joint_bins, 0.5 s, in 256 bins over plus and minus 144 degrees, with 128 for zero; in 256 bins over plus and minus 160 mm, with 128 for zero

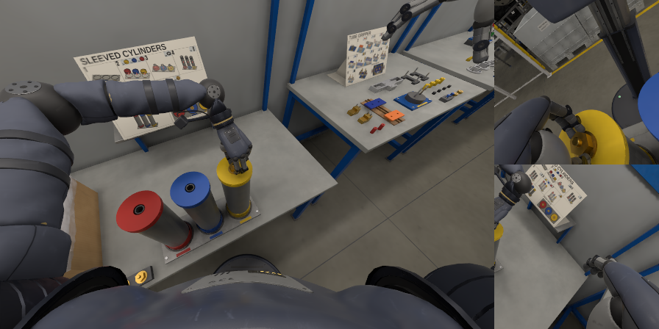R joints 129 67 -96 85 -62 87 160, 502 -360 1368, -1 0 -100, 71 70 0, 96, tips 15 -32 111, 21 124 112, 4 125 112, -12 126 109, -30 121 88. L joints 94 28 -103 94 130 -73 -86, 425 41 1068, 0 0 -100, 79 62 0, 26, tips 14 -26 124, 24 -67 125, 7 -67 125, -10 -40 61, -21 -40 55. Torso joints 808. Base. Head 0 55. Camera 123 0 1508, 57 0 -82, 0 -100 0

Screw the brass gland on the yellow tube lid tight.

128 128 128 128 128 128 128 255 128 128 128 128 128 128 128 128 128 128 128 128 128 128 128 127 125 129 125 128 123 122 29 128 128 128 128 128 128 128 128 128 128 127 125 127 127 126 128 128 128 128 128 128
